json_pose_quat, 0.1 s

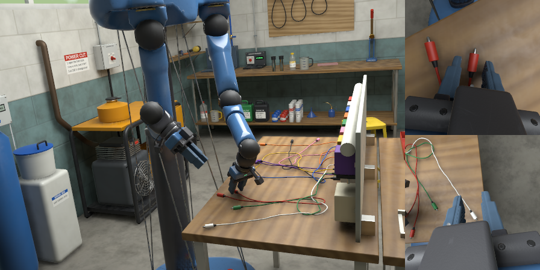R 392 -387 252, 65 20 -73, 30 -95 0, 28. L 316 -83 23, -46 20 -86, 40 92 0, 34. Base. Camera 1161 -1352 681, -59 76 -27, 80 59 -10
{"right": {"position": [0.392, -0.387, 0.252], "rotation": [0.055, -0.920, -0.140, -0.362], "gripper": 0.028}, "left": {"position": [0.316, -0.083, 0.023], "rotation": [0.255, -0.198, -0.945, -0.053], "gripper": 0.034}, "base": [0.000, 0.000, 0.000]}

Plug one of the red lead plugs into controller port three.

{"left": {"position": [0.313, -0.082, 0.017]}}
